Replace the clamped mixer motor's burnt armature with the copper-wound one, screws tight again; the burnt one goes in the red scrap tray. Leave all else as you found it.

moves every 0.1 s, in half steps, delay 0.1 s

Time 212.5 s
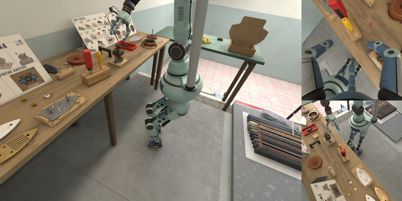C541 R448579498466584458504546589089t500442647i543525646m457525647e539493489

R491498389535494495500t500508500i490494500m510494500
R490502390538494495500t500509500i490494500m510494500
R485506391539496497500t500511500i490494500m510494500
R481510392539496497500t500512500i490494500m511494500
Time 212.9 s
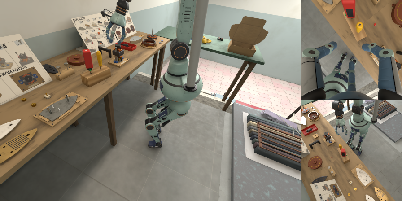C541 R446579475471594482502519598064t500453647i531518647m468518647e547492489

R476518395540496499500t500512500i490494500m511494500
R470524394542496500500t500505500i496498500m505498500
R467532396542496500500t500505500i496498500m505497500
R464542403542496500500t500505500i496498500m505497500
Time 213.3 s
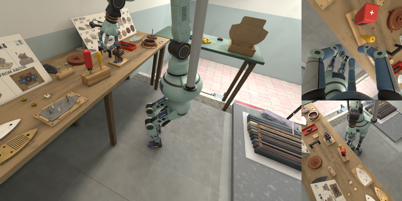C541 R440584449472595516498483599041t500465647i522513647m478513647e527496482

R457554413543496502500
R453566428543496502500t500505500i496497500m505497500
R449578450541496503500t500505500i496497500m505497500
R447586476541496503500t500505500i496497500m505497500
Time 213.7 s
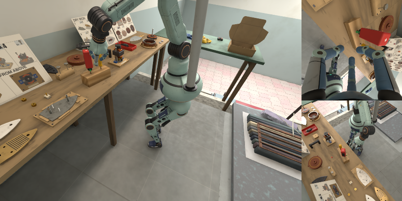C541 R429598434471585544496453588029t500471647i518510647m484509647e507510460

R451586503538496503500t500505500i495498500m505497500
R456578521534496503500t500505500i495498500m505497500
R469554526524496503500t500505500i495498500m505497500
R483534521516496501500t500505500i495497500m505497500
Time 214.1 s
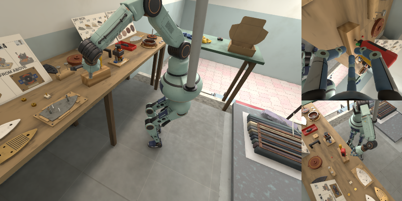C541 R421613436469572562494433574018t500476647i513508647m489506647e497523449

R495514513t500505500i495497500m505497500
R499504506t500505500i495497500m506497500
Rt500505500i495497500
Rt500505500i495497499m503498499
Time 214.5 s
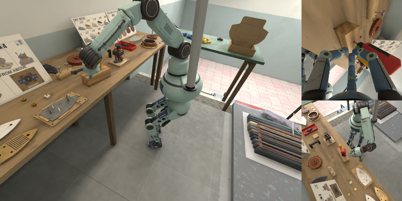C541 R419615439468569565494430571006t500482647i508505647m494503648e494527448

Rt500505500
R499504506t500506500
R494510516501502502500t500506500
R492514523t500506500
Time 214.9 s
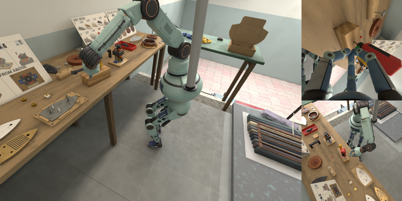C541 R419616440468569565495430571001t500489647i507503648m494502648e494527448

R488516525t500506500
R488514525502500499500t500504498i494497497m506498497
R491512518t500505497i492496496m508496496
R491510516m507496496
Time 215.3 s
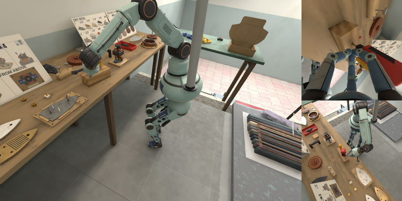C541 R417619445468568566494429570000t500492648i506504648m494503648e492528450

R491510516m507496496
R495508513
hold
Ri494496497
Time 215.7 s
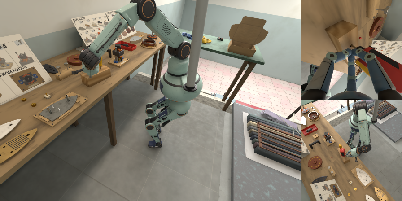C541 R415621447468568566494429570000t500491647i506503648m494503648e491529451

hold
R498500501m506497496
hold
Ri494497496
hold
R498500501
Ri495497497
hold
Rm506497497
R500500500t500504498i496497497m505497497
R504494492t500495499i505502499m496502499
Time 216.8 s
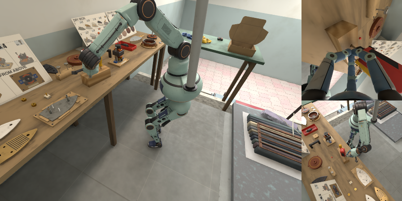C541 R415621447468568566494429570000t500491647i506503647m493503647e491529451

R509488482t500484500i521511501m480512501
R518474463498500501500t500468500i528516500m474515500
R525458448494502499500t500473500i527516500m472516500
R521434456481504496500t500481499m482511499
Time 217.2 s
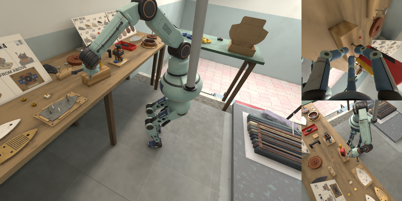C541 R417618443468568566495430571030t500476647i521510648m480510648e493528449

R512414475465508492500m491506499
R501402497456510489500
R492400513454510486500i501501500
R484400526454512486500
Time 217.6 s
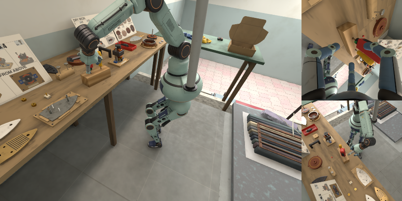C541 R420598437476585547496451587069t500458646i537521647m463521647e501515459

R476410539455514485500i499500500m501500500
R468426556457514484500
R463446569461512483500i499500500
R462476575467512484500
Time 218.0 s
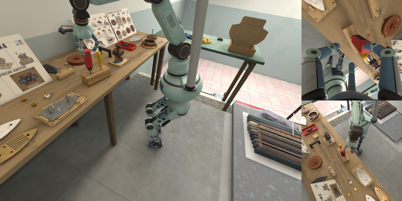C541 R416582444488597521500479598069t500457646i537521647m463521647e501512469

R466508567473510485500
R476522546482508491500
R489522522489504495500
R497512507
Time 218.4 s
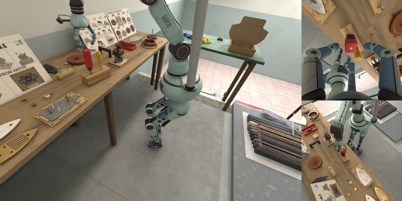C541 R409582458499600500507500600068t500457646i537521647m464521647e494515477

R499504503
hold
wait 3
R502500499
hold
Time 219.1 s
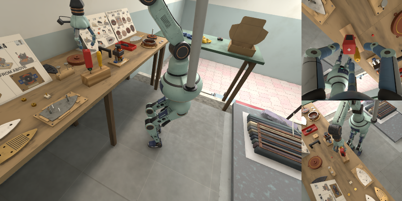C541 R409583458500600499507501600068t500457646i537521647m464521647e494515478

R502500499
hold
hold
hold
R502510499499502498500
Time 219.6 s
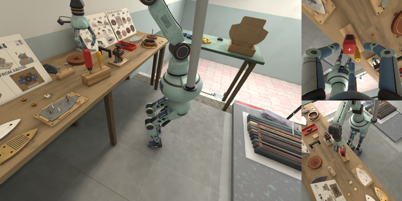C541 R409583458500600499507501600068t500457646i537521647m464521647e494515478

R505524497
R505542494497502499500
R505556494
R504564495
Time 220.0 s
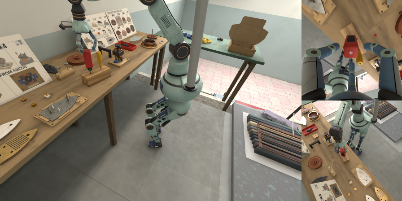C541 R410590457501600498509502600068t500457646i537521647m464521647e494515478

R502570496t500505500i496498500m504497500
R501572497
R499568498i496498500m504498500
R500556500t500503500i496498499m504498499
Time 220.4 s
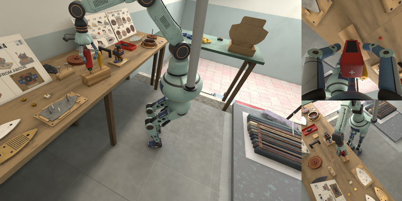C541 R410607456501600498509502600060t500462646i533519647m467519647e491518477

R502542499t500509498i488493497m513493497
R502526499t500503499i495497499m505497499
R500516500t500499501i502501501m498501501
R500510500
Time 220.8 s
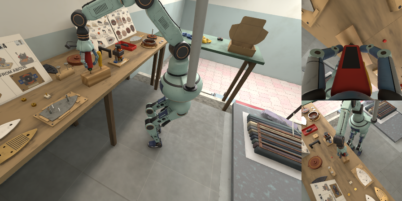C541 R411613456500600498509502600049t500466646i528516646m473515646e490520476

Rt500497501m495503501
Rt500505500i496498500m504498500
Ri496497500m504498500
Ri496497500
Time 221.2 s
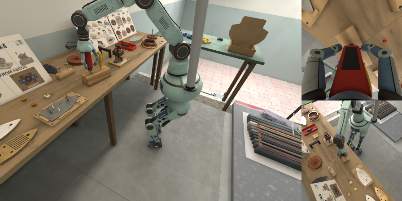C541 R411613456500600498509502600052t500466647i530517647m471517647e490520476

Rt500501500i496497500m504498500
Ri499500500m504497500
Rm504497500
Rm504497500
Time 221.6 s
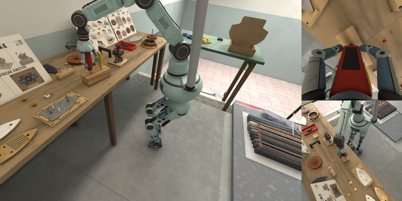C541 R411613456500600498509502600046t500467647i527516647m475514647e490519476

Rt500511497i487492495m512494495
Rt500521492i475485488m523487488
Rt500529487i466480480m532482479
Ri468480480
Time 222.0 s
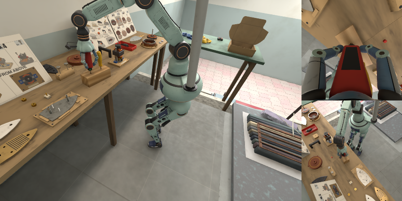C541 R411613456500600498509502600041t500469646i524515646m477513646e490520476

hold
Rt500526488
Ri470480481
hold
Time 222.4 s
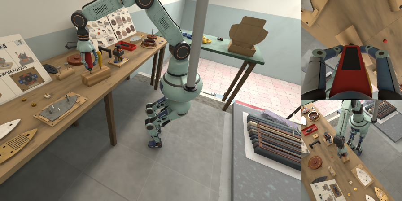C541 R411613456501600498509502600040t500470646i524515646m478513646e489520476

hold
R497502499
R498492501
R498478501
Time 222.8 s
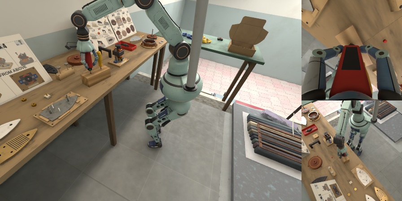C541 R411613456501600498509502600040t500470646i524515646m478513646e489520476

R498452501
R498430501i470479481
R499422503
R499422503
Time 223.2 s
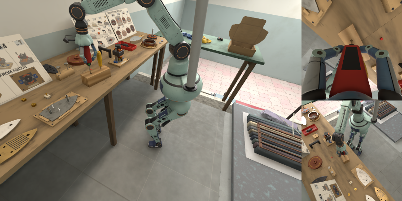C541 R410600456501600498509502600040t500470646i524515646m478513646e492517477

R499422503500498500500
R500420510500496500500
R495426535500490500500
R493436563500484500500
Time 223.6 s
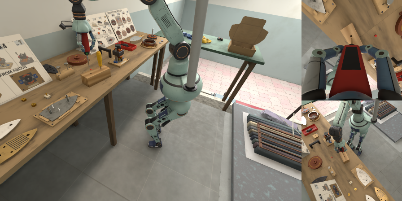C541 R410586458500600498506502600040t500470646i524515646m478513646e494515478

R497446583500480500500i470478481
R503454588500478500500
R511460592501476502500
R518464592503476501500
